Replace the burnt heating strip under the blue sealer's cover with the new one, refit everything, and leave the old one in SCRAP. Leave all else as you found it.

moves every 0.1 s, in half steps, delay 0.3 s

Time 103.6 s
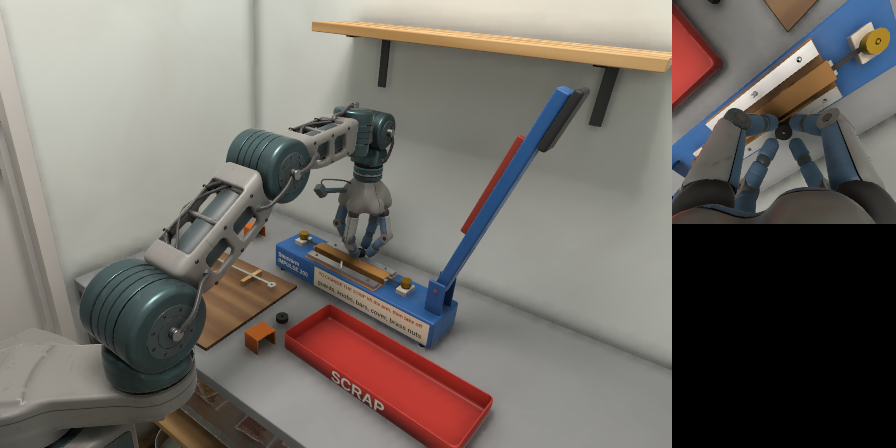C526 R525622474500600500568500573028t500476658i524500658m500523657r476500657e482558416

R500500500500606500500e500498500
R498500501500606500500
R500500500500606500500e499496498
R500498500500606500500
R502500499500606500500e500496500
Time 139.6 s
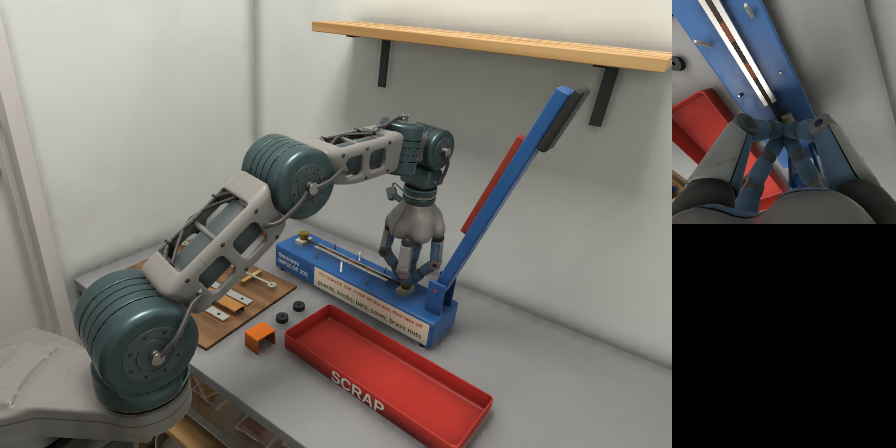C526 R546621445500600500598500481004t500488655i512500655m500511656r489500655e491556399

R498506501498386501500t500514492i477500485m500476484r522500486
R498506501498386501500t500515491i476500484m500475483r523500485
R498506501500386500500i475500483m500474482r524500484e501504497
R498506501500386500500t500516490i474500482m500473481r525500483e498494501
R498506501498386501500i473500481m500472480r526500482
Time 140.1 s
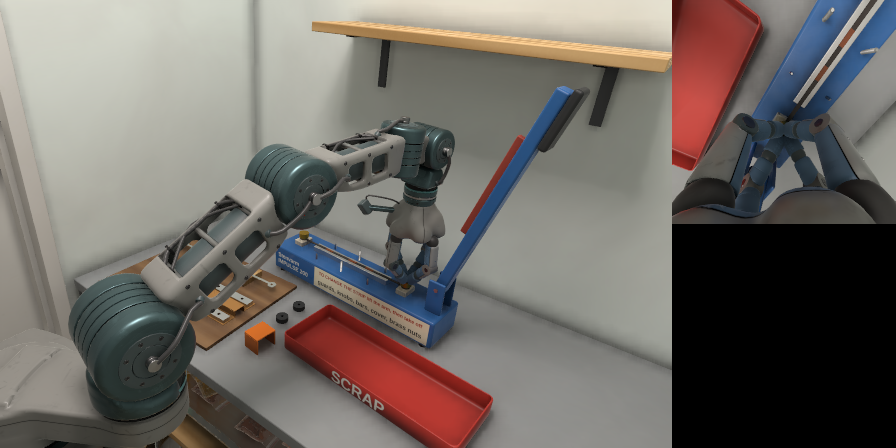C526 R546621446500600500566500575004t500488655i512500655m500511656r489500655e493559398

R498506501498386501500t500517489i472500480m500471479r526500481
R498506501500412500500t500518488i471500479m500470478r527500480
R498506501500456500500t500519488i470500478m500469477r528500479
Rt500519487i470500477m500468476r529500478
Rt500520487i469500476m500467475r530500477
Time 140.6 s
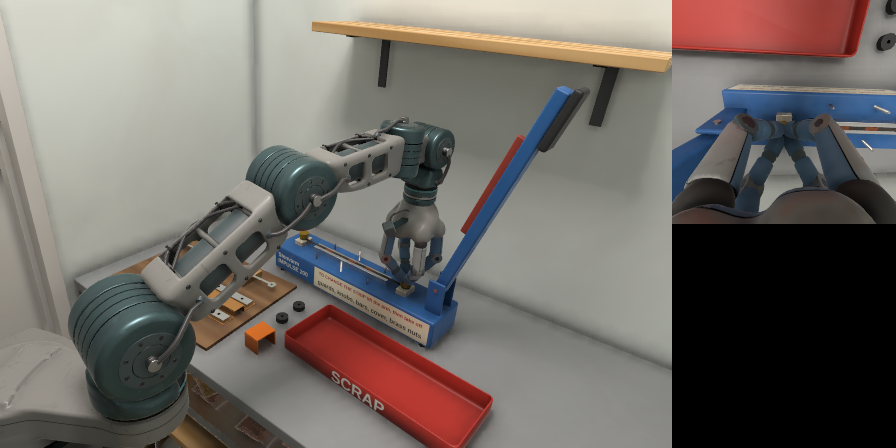C526 R546621446500600500470500595004t500488655i512500655m500511656r489500655e493559397

Rt500521486i468500475m500467474r531500476
Rt500518488i471500478m500470477r528500479
Rt500507495i485500490m500485490r514500491
Rt500495501i503500500m500504499r496500500
Rt500490503i510500503m500511502r489500503
Rt500489503i512500503m500512503r489500503
R500504500t500491503i513500504m500508503
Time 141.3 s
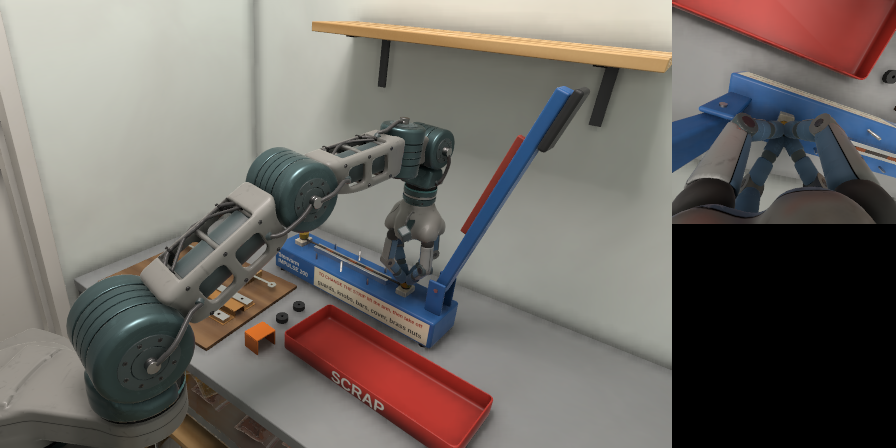C526 R546621446500600500460500592004t500488655i512500655m500511655r488500654e493560397

Rt500497501i508500502m500503501r497500501
Rt500501500i501500500
Ri498500499
hold
R500500500500524500500
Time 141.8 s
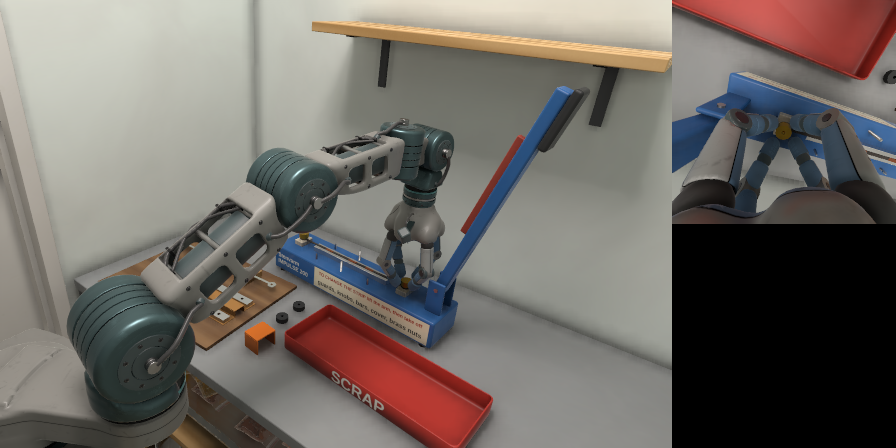C526 R546621446500600500460500592025t500478658i524500658m500522658r478500658e493560398

R500500500500568500500i499500500
R500498500500600500500
R500498500500610500500
R500500500500612500500e498494501
R500500500500612500500
R500500500500612500500
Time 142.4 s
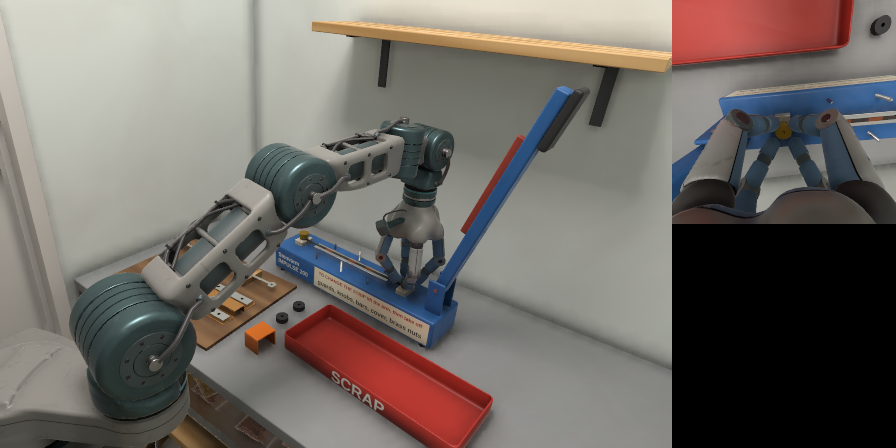C526 R546621446500600500522500597025t500478658i522500657m500522658r478500658e492558398

R500500500500610500500
R500500500500610500500
R499500498500612500500
R500500500500612500500e497498499
R500500500500612500500
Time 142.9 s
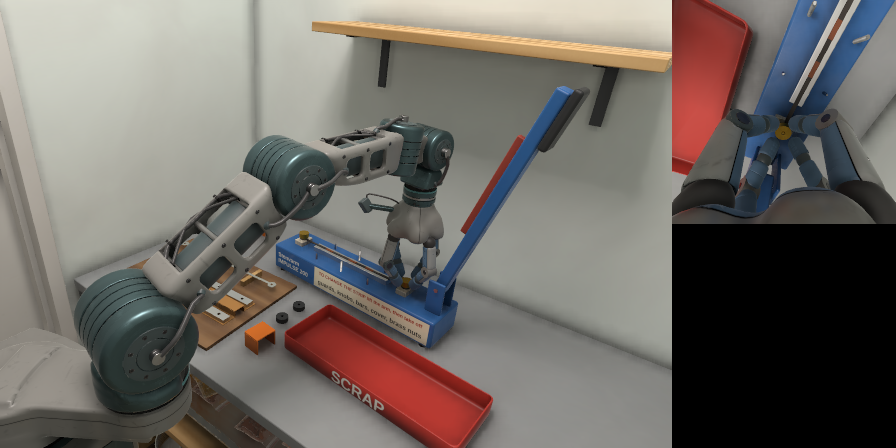C526 R546621446500600500595500531025t500478658i522500657m500522658r478500658e491555399

R502500499500612500500
R500500500500610500500
R498500501500610500500
R500500500500612500500
R500500500500612500500e498496501
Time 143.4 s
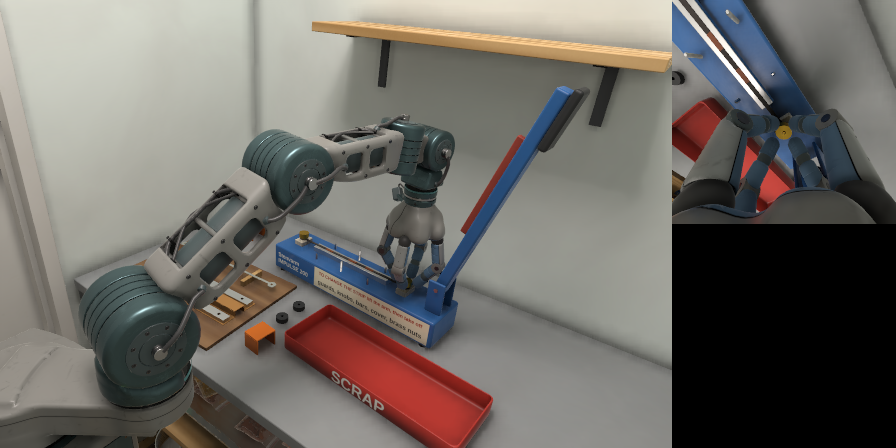C526 R546621446500600500575500433025t500478658i522500657m500522658r478500658e491553400

R500500500500612500500
R500500500500612500500
R500498500500610500500
R498500501499586498500e497496502
R500500500499544498500
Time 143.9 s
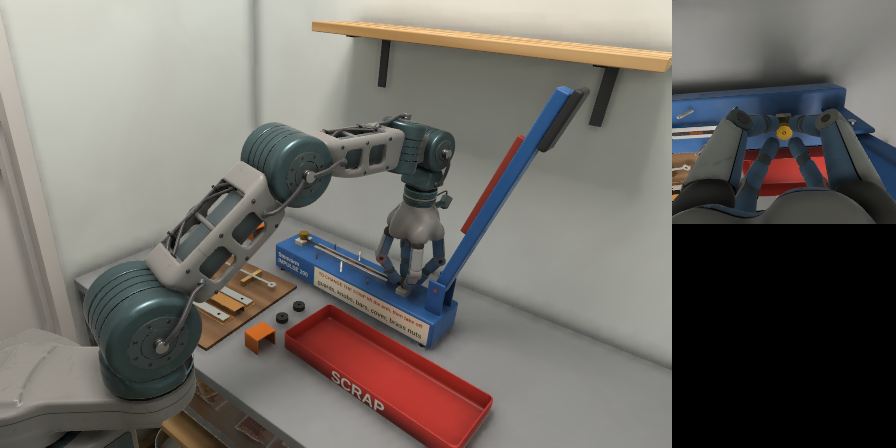C526 R546621446500600500480500402025t500478658i522500657m500522658r478500658e490551401

hold
hold
hold
Rt500506500i490500500m500495500r510500500
hold
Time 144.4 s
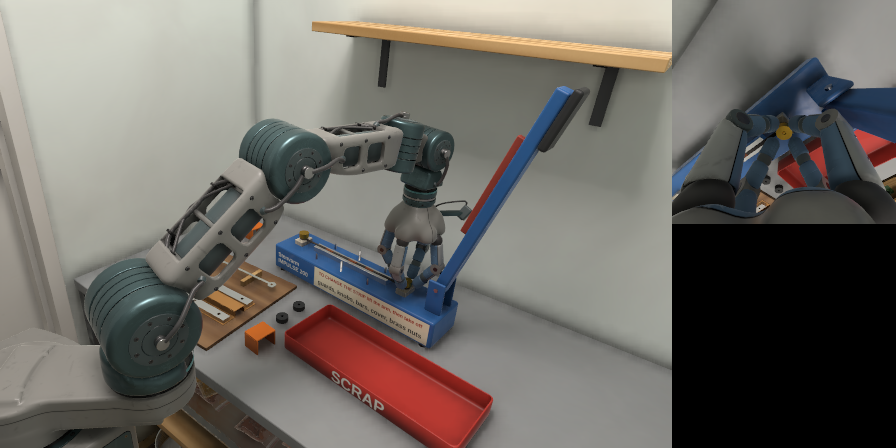C526 R546622446500600500444500417025t500478658i522500657m500522658r478500658e490551401

Rt500506500i498500500m500494500r506500500
Rt500504498i493500496m500493497r507500496
Rt500505497i489500494m500491495r510500494
hold
Ri491500496m500493496r508500496
Rt500503499m500495498
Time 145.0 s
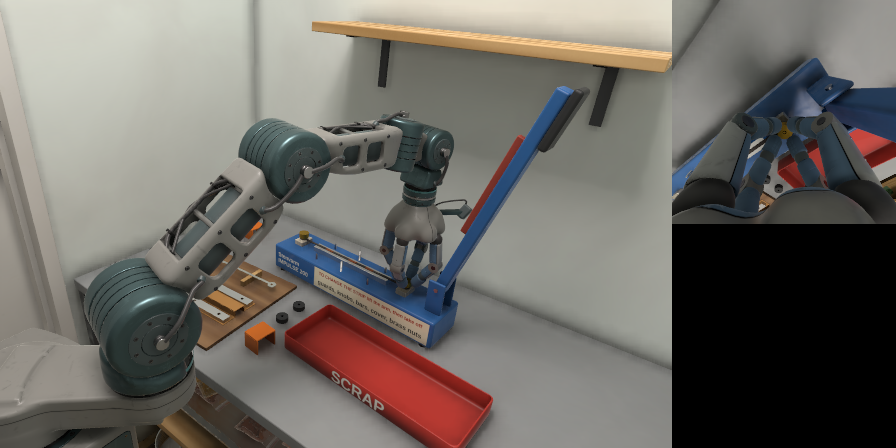C526 R546621446500600500444500417016t500483658i518500658m500518658r483500658e490551401

R500504500501474502500t500503499i495500498m500496499r505500498
R500504500500430500500t500504498i494500497m500495498r506500497
R500506500500400500500i492500497m500494497r507500497
R500506500498390501500t500504498i491500496m500493496r508500496
R500506500498388501500t500505498i490500495m500492496r509500495
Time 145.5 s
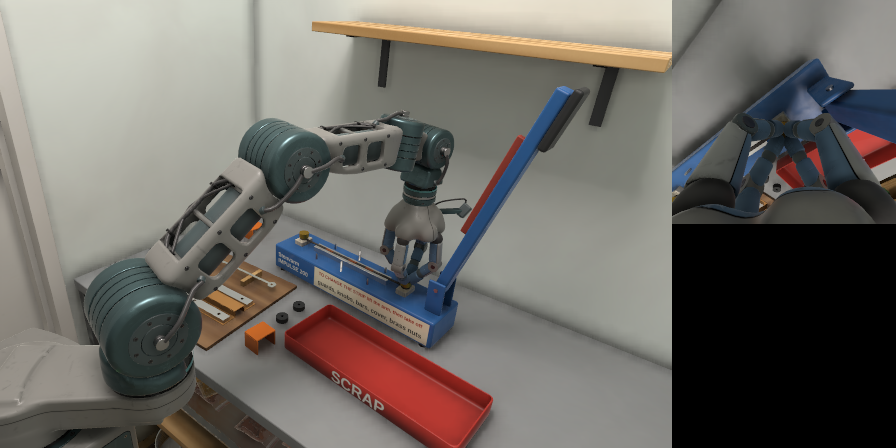C526 R546621446500600501456501410006t500487656i512500655m500512655r488500655e490551401

R500506500500386500500t500505497i489500494m500490495r511500494e505514493
R500506500501386502500t500505497i488500493m500489494r512500493
R500506500501386502500t500506496i487500492m500488493r513500492
R500506500500386500500t500507496i486500492m500487492r514500492
R500506500500386500500i485500491m500486492r515500491
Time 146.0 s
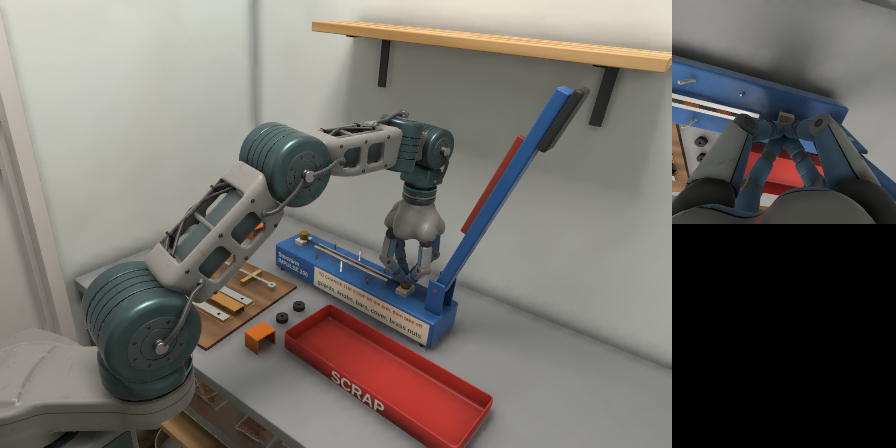C526 R546621446500600500553500415005t500488655i512500656m500512655r488500655e491553400

R501506502498388501500t500508495i483500490m500485491r516500490
R501506502498388501500t500509495i482500489m500484490r517500490e503516498
R501506502500386500500i481500489m500483490r519500489
R501506502500386500500t500510494i480500488m500482489r520500488
R501506502500388500500t500511494i479500487m500481488r521500487
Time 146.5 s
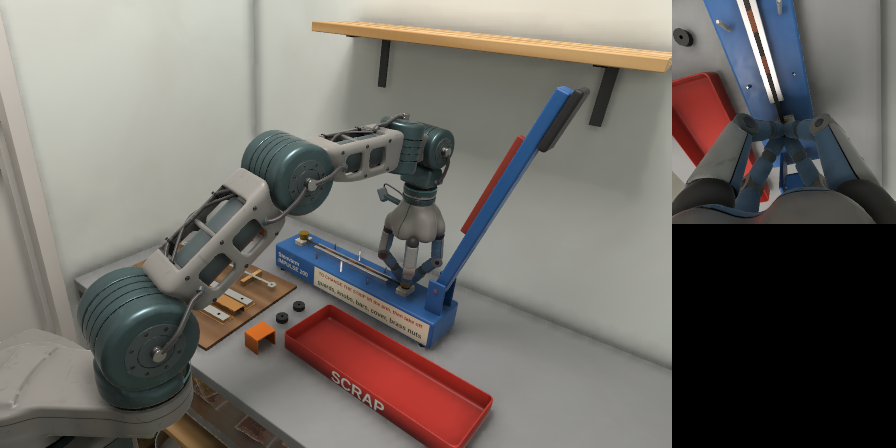C526 R546621446500600500600500502005t500488655i512500655m500512655r488500655e491555399

R499506503500388500500t500512493i478500486m500480487r522500486e505514497
R499506503500386500500t500513492i477500485m500479486r523500485
R499506503500386500500i476500484m500478485r524500484
R499506503498386501500
R499506503498386501500
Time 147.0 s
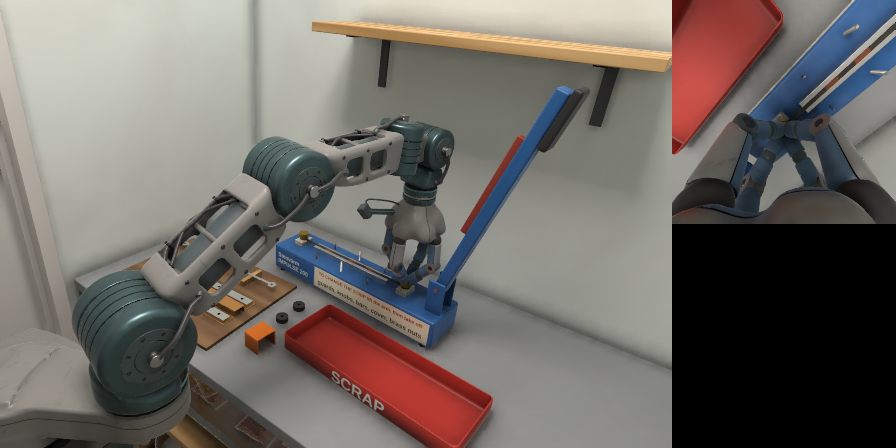C526 R546621445500600501549499587005t500489655i512500655m500512655r488500655e492557398

R499506503500412500500
R498506501500456500500
R498506501500486500500
hold
hold
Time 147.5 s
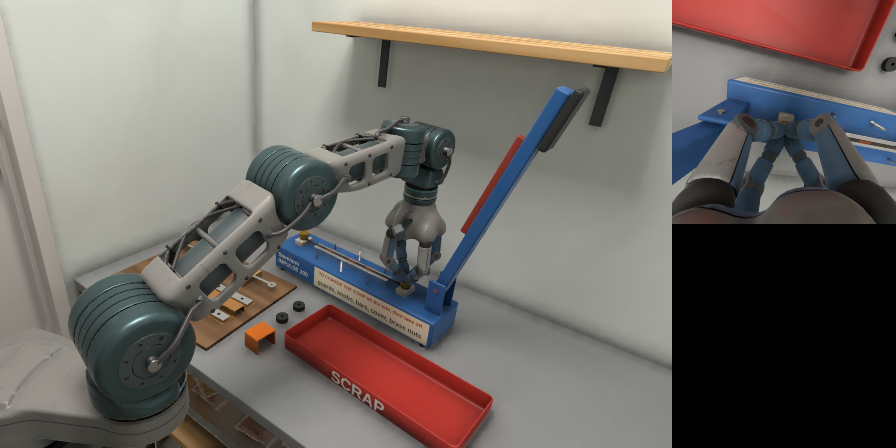C526 R546621445500600500462500592004t500489655i512500655m500512655r488500655e493559398

hold
Rt500512493i478500486m500480487r521500486
Rt500503498i490500494m500491494r509500494
Rt500493501i505500500m500505500r495500500
Rt500490502i510500502m500510502r490500502
Rt500491503i512500503m500510503r488500503
Rt500495502i512500504r488500504
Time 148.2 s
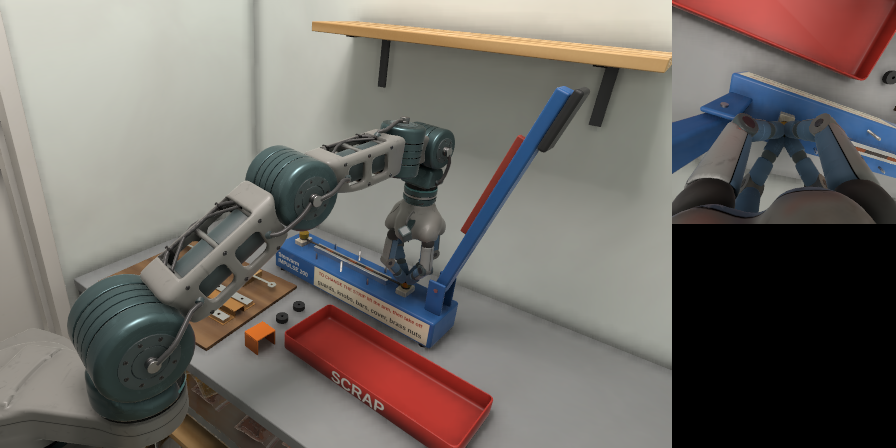C526 R546621445500600500459500591006t500487655i512500655m500513654r488500655e493559397

Ri504500501
Rr499500500
R500498500500526500500i498500499r502500499
R501498502500570500500
R501500502500600500500i499500500r502500500
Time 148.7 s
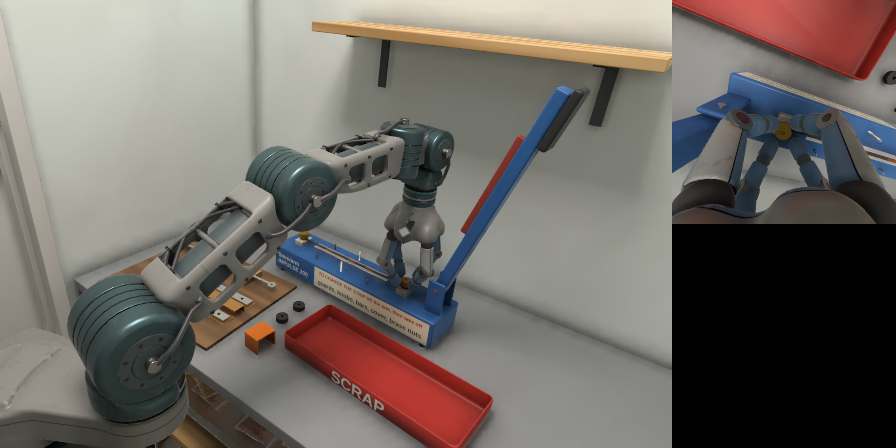C526 R546621446500600500459500591025t500478657i524500658m500522657r475500658e492559397

R500500500500610500500
R499500498500610500500e498494501
R499500498500610500500
R500500500500612500500
R501500502500612500500
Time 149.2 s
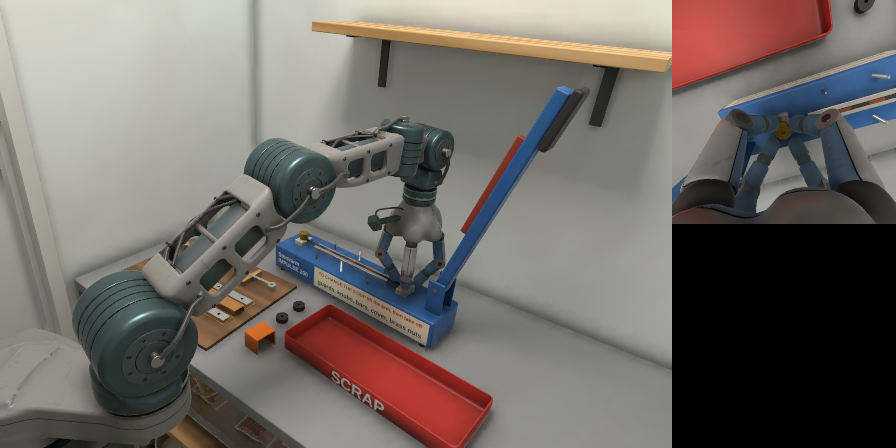C526 R546621446500600500542500591025t500478657i522500657m500522657r478500658e492557398

R500500500500612500500
R500500500500612500500
R500500500500612500500e500498500
R498500501500610500500
R499500498500610500500
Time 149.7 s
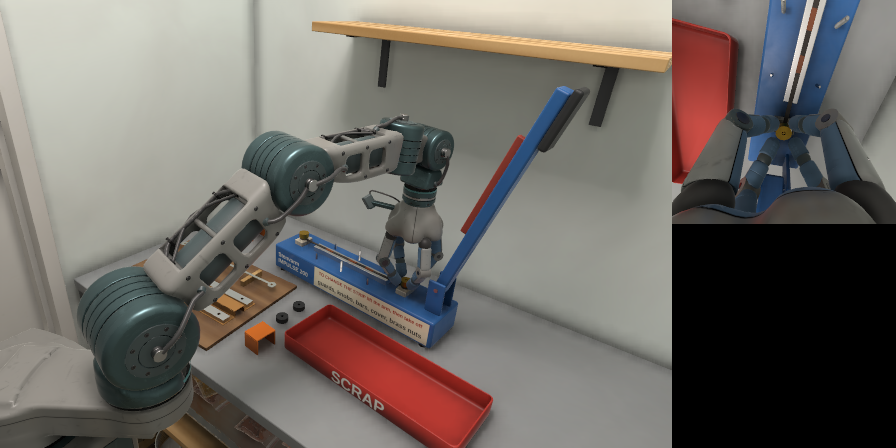C526 R546621446500600500600500509025t500478657i522500657m500522657r478500658e491554399

R500498500500610500500
R500500500500612500500
R500500500500612500500
R500500500500612500500e497496502
R500500500500612500500
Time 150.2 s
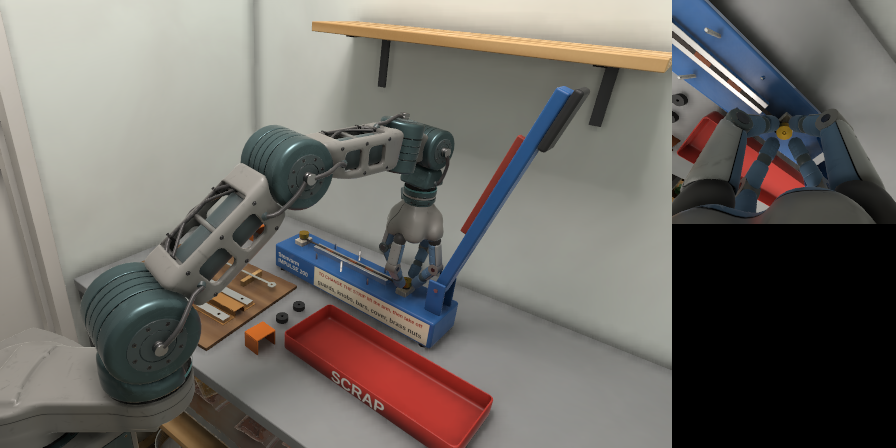C526 R546621446500600500559500419025t500478657i522500657m500522657r478500658e491552400

R500500500500612500500
R500498500499610498500
R498500501499586498500e497496502
R500500500500542500500
R502500499500512500500
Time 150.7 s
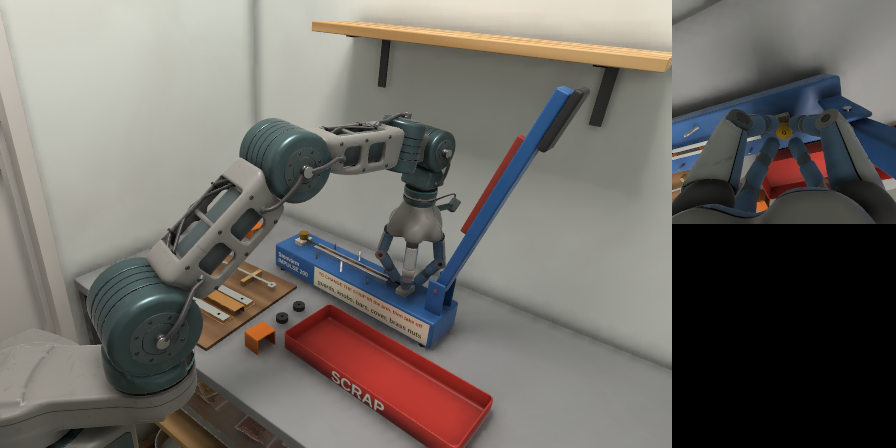C526 R546621446500600500461500408025t500478657i522500657m500522657r478500658e489550402

hold
hold
hold
Rt500505500i490500500m500490500r505500500
hold
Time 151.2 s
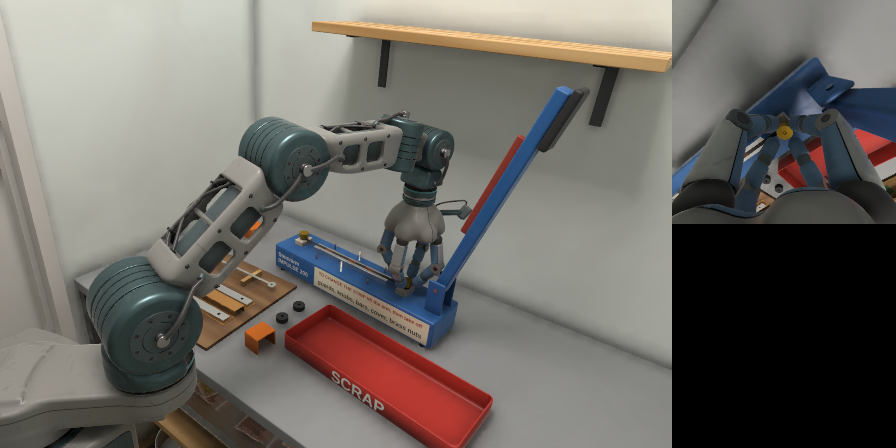C526 R546621446500600500444500417025t500478657i522500657m500522657r478500658e490550402

Rt500505500i495500500m500495500r505500500
Rt500501500i500500499m500501499r505500500
Rt500504498i491500496m500491496r506500497
Rt500505497i487500494m500488495r507500496
hold
Ri489500495m500491496
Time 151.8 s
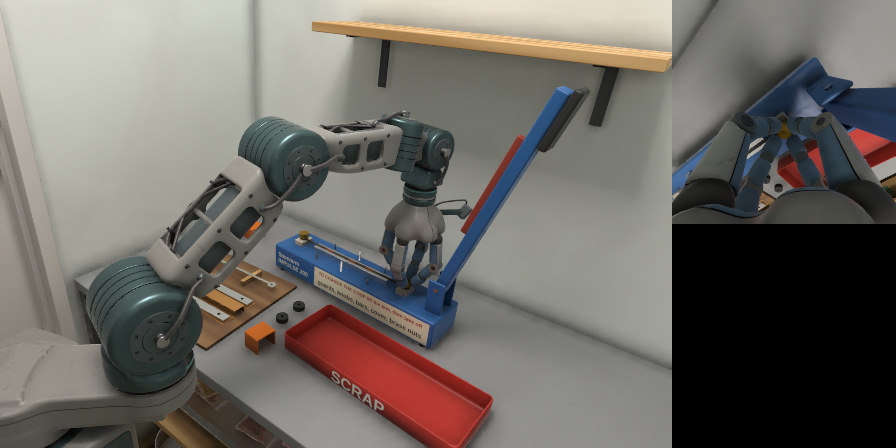C526 R546621446500600500444500417016t500483658i518500658m500518658r483500658e489550402

R499504503500474500500t500502499m500494497r504500498
R499506503500430500500t500502499i494500497m500494497r504500498
R499506503501400502500t500503498i492500496m500493496r505500497
R499506503501388502500t500504499i491500496m500491496r506500497
R499506503500386500500t500504498i490500495m500490495r508500496
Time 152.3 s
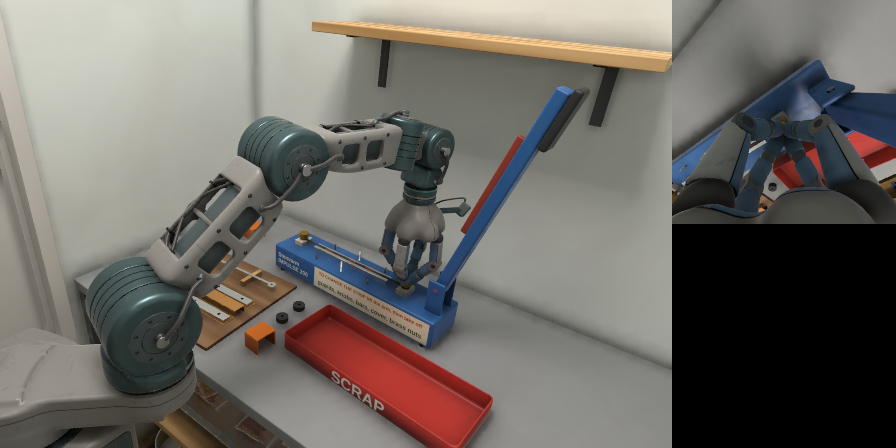C526 R546621445500600500464500407005t500487655i511500656m500511656r488500655e489550401

R499506503500386500500t500505498i489500494m500489494r509500495e505514493
R499506503500386500500t500505497i488500493m500488493r510500494
R498506501501386502500t500506497i487500493m500487493r511500494
R498506501498386501500t500507496i486500492m500486492r512500493
R498506501498386501500i484500491m500485491r513500492
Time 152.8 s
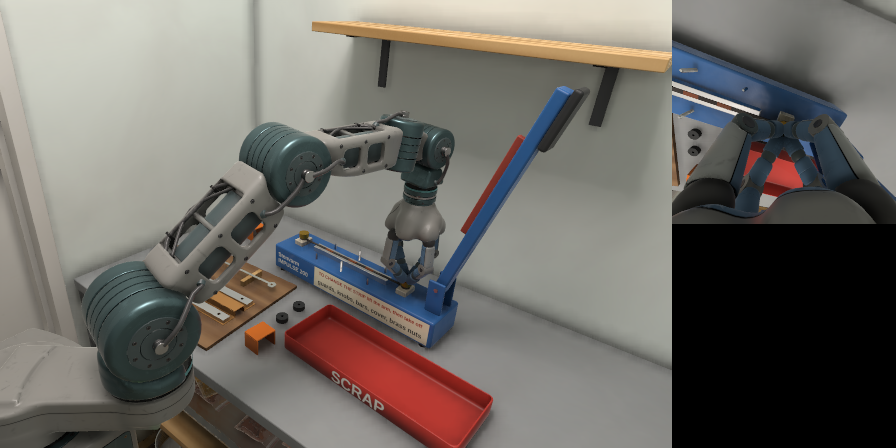C526 R547621445501600500562500421004t500488655i511500656m500511656r488500655e490552400

R498506501498388501500t500508495i483500490m500484490r514500491e504516495
R498506501499388503500t500509495m500483490r516500491
R498506501501386502500t500510495i481500489m500482489r517500490
R498506501500386500500t500510494i480500488m500481488r518500489
R498506501498386501500t500511494i479500487m500480487
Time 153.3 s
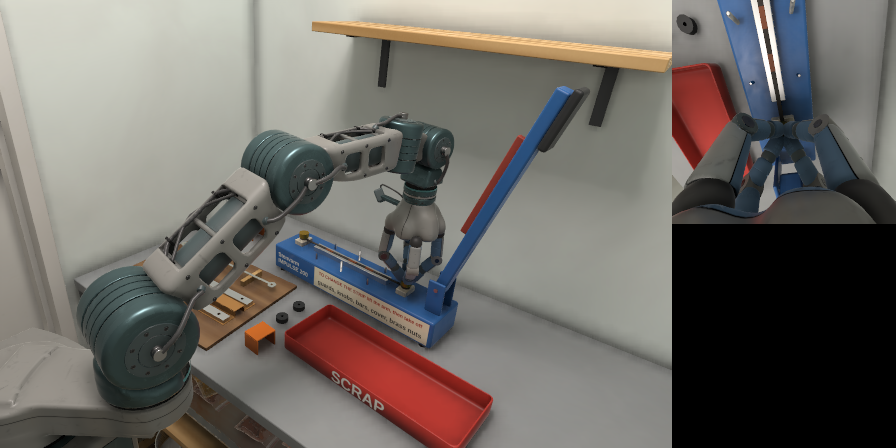C526 R546620446500600500599500513004t500488655i511500656m500511655r488500655e491555399

R498506501498388501500t500512493i478500486m500479486r520500488
R498506501498388501500i477500485m500478485r521500487
R500506500500386500500t500513492i476500484m500477484r522500486e506516499
R500506500500386500500t500514492i475500484m500476484r523500485
R500506500500386500500
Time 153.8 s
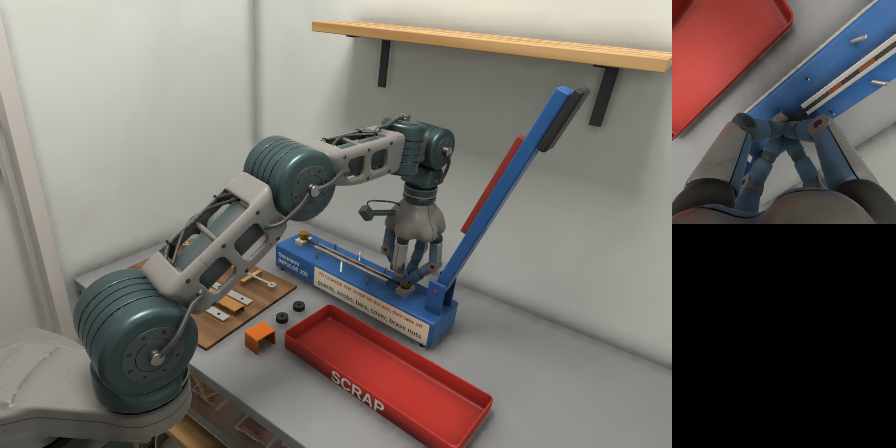C526 R546620446500600500539500592004t500488655i511500656m500511655r488500655e492556398

R500506500500412500500
R500506500500456500500
hold
hold
Ri475500483
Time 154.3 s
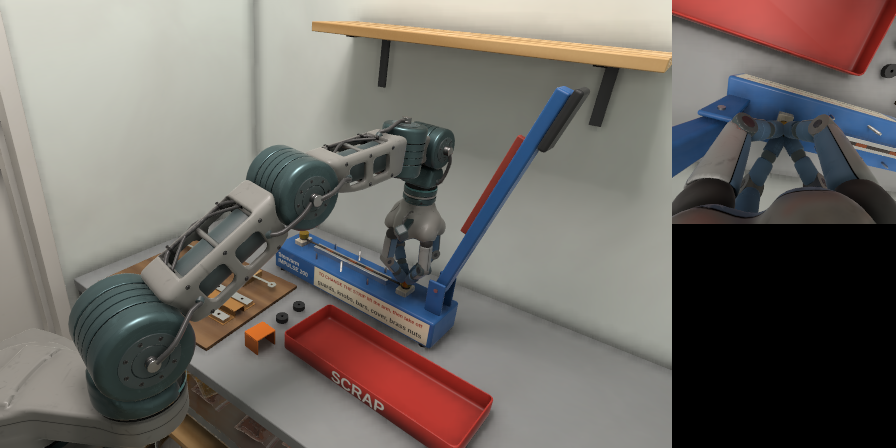C526 R546620446500600501460499592004t500488655i511500656m500511656r488500655e493559397

Rt500509495i483500489m500483489r516500490
Rt500498499i498500497m500499497r502500498
Rt500491502i510500501m500510501r491500502
Rt500490503i512500502m500511502r489500503
Ri512500503r489500504
Ri506500502r491500503
Ri501500501m500502501r497500501
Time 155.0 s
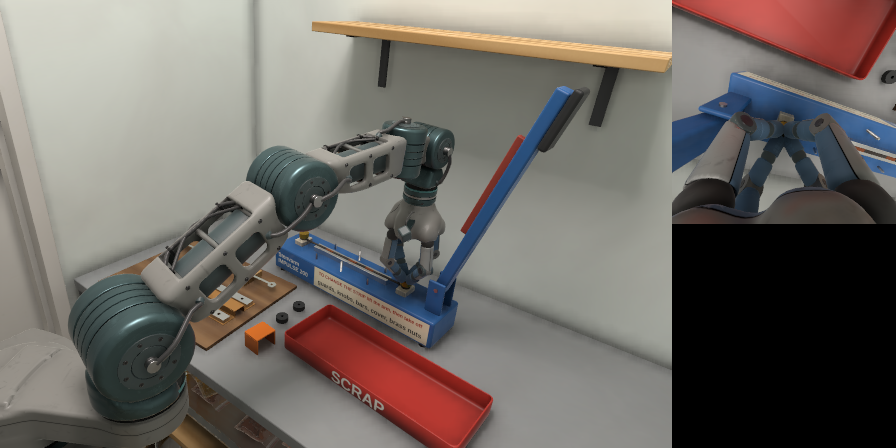C526 R546621446500600501459499591013t500482656i514500655m500515655r486500655e493559397

R500498500499508498500r501500500
R500498500499546498500
R500498500500586500500e497488502
R500500500500606500500
R500502500500612500500
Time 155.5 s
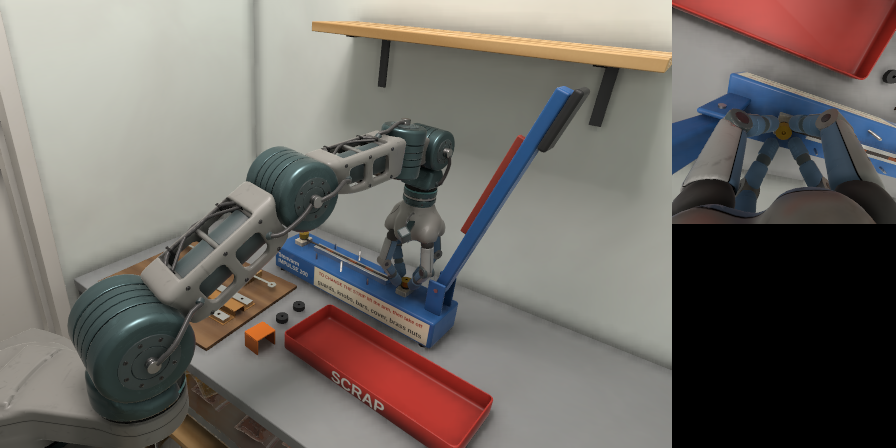C526 R546621446500600500466500594025t500478658i522500658m500522657r477500658e492559398

R500500500500612500500
R500500500500612500500
R501500502500612500500
R498500501500612500500
R499498498500612500500
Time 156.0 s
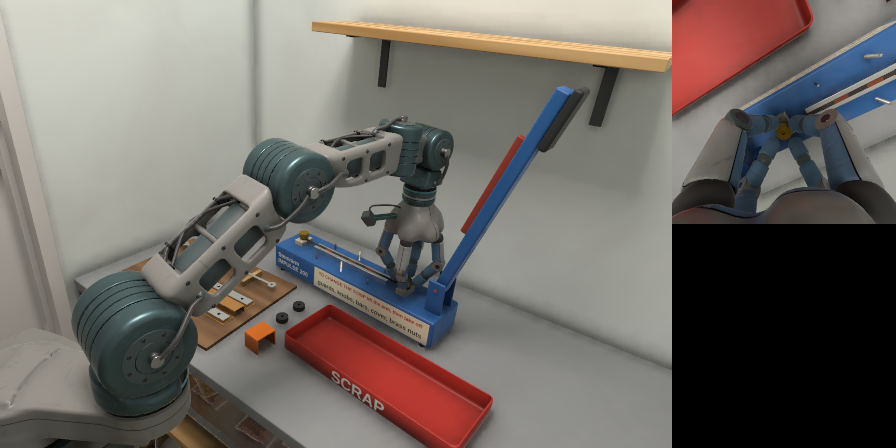C526 R546621445500600500560500580025t500478658i522500658m500522657r478500658e491556399

R500498500500610500500
R501500502500610500500
R500500500502612499500
R501500497502612499500e500496496
R499500498500610500500
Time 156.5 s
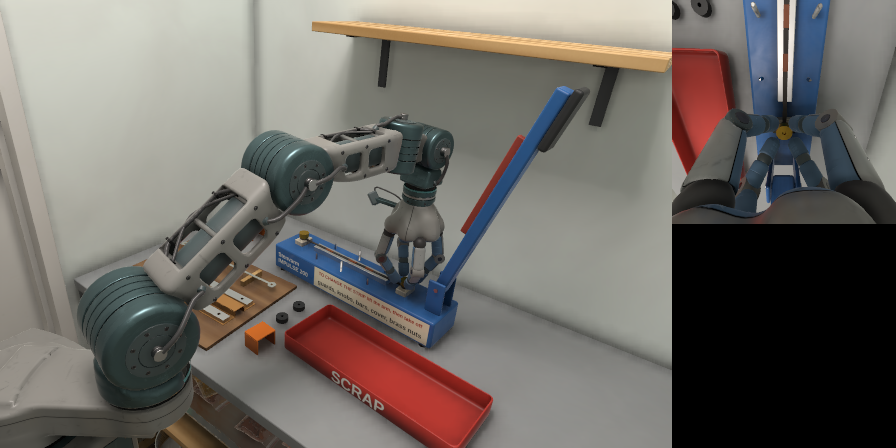C526 R546621446500600500599500489025t500478658i522500658m500522657r478500658e491554400

R500500500500612500500
R499500503500612500500
R500500500500612500500
R500500500500612500500
R500500500500610500500
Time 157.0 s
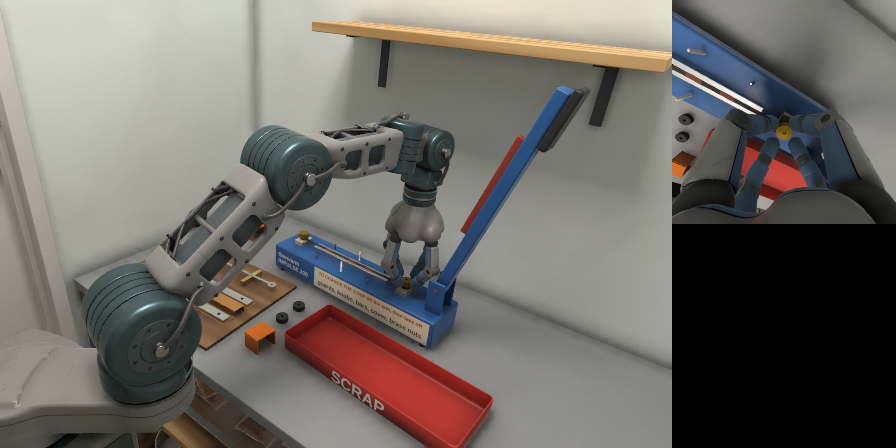C526 R546621446500600500541500409025t500478658i522500658m500522657r478500658e490552401

R500498500500602500500e498496501
R500500500500566500500
hold
hold
hold
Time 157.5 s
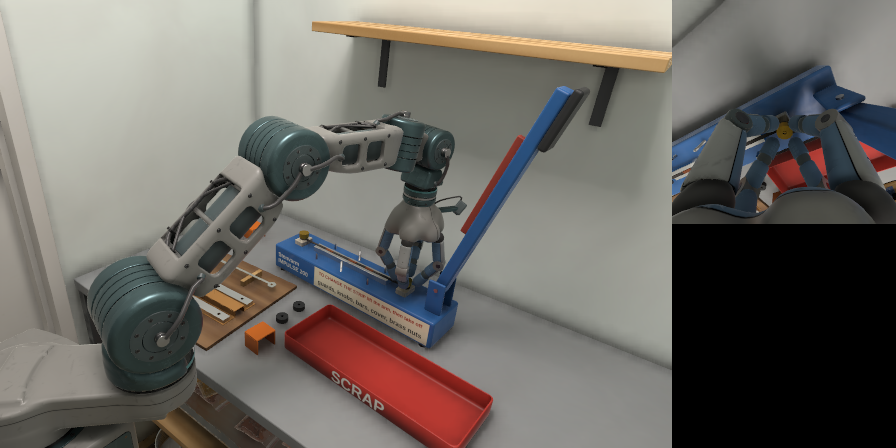C526 R546621446500600500448500415025t500478658i522500658m500522657r478500658e490550401

R500500500500500500500t500506500i494500500m500495500r506500500
Rt500510500
Rt500505500i494500500m500495500r506500500
Ri499500500m500499500r506500500
Rt500506496i490500495m500491495r509500495
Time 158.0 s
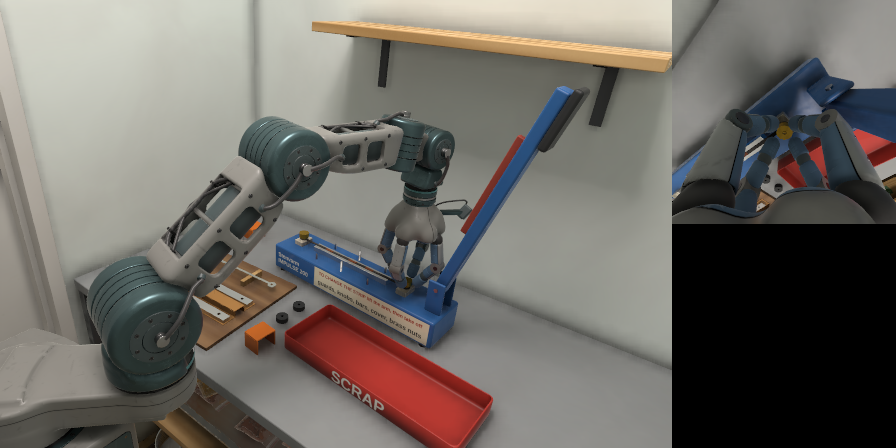C526 R546621446500600500444500417020t500481658i520500658m500520658r481500658e490550402

hold
Rm500492496
Rt500503499i493500497
R500504500500492500500i495500498m500497499r504500498
R500504500500454500500t500503499i494500497m500496498r505500497
